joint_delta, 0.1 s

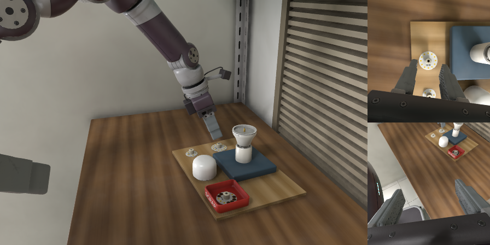R joints 0 -16 22 146 85 48 26, 277 -10 267, 24 74 -63, 97 -20 13, 94. L joints 36 55 6 78 21 23 135, 533 504 68, 35 7 -94, 17 -99 -1, 42. Torso joints 750. Camera 482 -258 434, -4 91 -41, 100 2 -4

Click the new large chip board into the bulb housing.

L499505500496499499504500
